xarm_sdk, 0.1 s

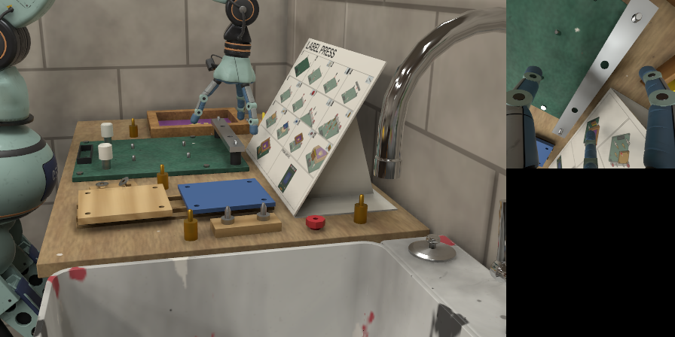R 471 -69 82, -11 0 -99, 99 1 -11, 142, tips 0 -82 147, 71 41 147, -71 41 147. Base. Camera 239 -1384 391, 20 93 -30, 98 -21 1
arm.set_servo_cartesian([470.8, -68.8, 81.7, -173.6, -0.3, 90.5])
arm.set_gripper_position(850)
arm.move_thumb(0.0, -82.4, 146.9)
arm.move_index(71.2, 41.0, 146.8)
arm.move_middle(-70.8, 41.1, 146.9)
base.move(0.0, 0.0, 0.0)

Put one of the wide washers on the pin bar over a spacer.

arm.set_servo_cartesian([468.4, -70.9, 87.7, -173.6, -0.3, 90.5])
arm.move_thumb(0.0, -76.4, 146.9)
arm.move_index(66.2, 38.0, 146.8)
arm.move_middle(-65.8, 38.1, 146.9)
